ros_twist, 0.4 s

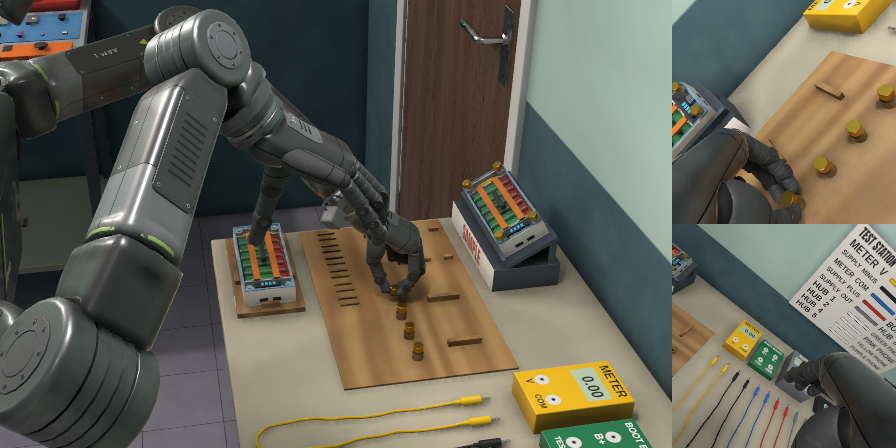R 435 -229 358, 0 0 -100, 100 0 0, 96, tips 15 -12 123, 21 106 124, 4 106 125, -13 107 122, -28 104 102. L 614 118 25, 0 0 -100, -96 27 0, 7, tips 15 -38 124, 24 -60 125, 6 -59 125, -10 -40 64, -21 -39 58. Base. Camera 300 -1028 856, 16 84 -52, 98 -19 0

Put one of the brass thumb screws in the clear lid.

right_twist: {linear: {x: 0.000, y: 0.000, z: 0.000}, angular: {x: 0.00, y: 0.00, z: 0.00}}
right_gripper: {position: 0.096}
right_thumb: {thumb_x: 0.000, thumb_y: 0.000, thumb_z: 0.000}
right_index: {index_x: 0.000, index_y: 0.000, index_z: 0.000}
right_middle: {middle_x: 0.000, middle_y: 0.000, middle_z: 0.000}
right_ring: {ring_x: 0.000, ring_y: 0.000, ring_z: 0.000}
right_little: {little_x: 0.000, little_y: 0.000, little_z: 0.000}
left_twist: {linear: {x: 0.000, y: -0.001, z: 0.019}, angular: {x: 0.00, y: 0.00, z: 0.00}}
left_gripper: {position: 0.000}
left_thumb: {thumb_x: 0.000, thumb_y: -0.002, thumb_z: -0.001}
left_index: {index_x: -0.001, index_y: 0.003, index_z: -0.001}
left_middle: {middle_x: 0.000, middle_y: 0.000, middle_z: 0.000}
left_ring: {ring_x: 0.000, ring_y: 0.000, ring_z: -0.012}
left_little: {little_x: 0.001, little_y: -0.002, little_z: -0.006}
cmd_vel: {linear: {x: 0.000, y: 0.000}, angular: {z: 0.000}}
